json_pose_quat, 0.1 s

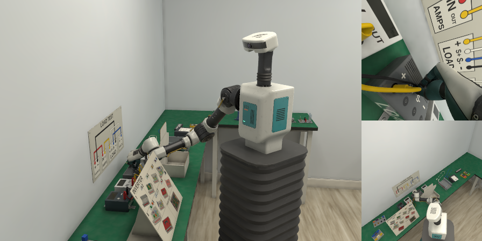R 357 -637 75, -24 -42 -87, 82 -56 5, 0, tips 14 40 126, 16 53 126, 6 44 74, -10 40 66, -22 39 59. Base. Camera 1105 1036 920, -52 -80 -30, -84 54 -1
{"arm": {"position": [0.357, -0.637, 0.075], "rotation": [0.137, 0.859, 0.446, -0.212], "gripper": 0.000, "thumb": [0.014, 0.040, 0.126], "index": [0.016, 0.053, 0.126], "middle": [0.006, 0.044, 0.074], "ring": [-0.010, 0.040, 0.066], "little": [-0.022, 0.039, 0.059]}, "base": [0.000, 0.000, 0.000]}

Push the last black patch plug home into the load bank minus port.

{"arm": {"position": [0.357, -0.638, 0.074], "thumb": [0.016, 0.054, 0.122], "index": [0.018, 0.039, 0.121], "middle": [0.006, 0.044, 0.072], "ring": [-0.010, 0.040, 0.063], "little": [-0.021, 0.040, 0.056]}}
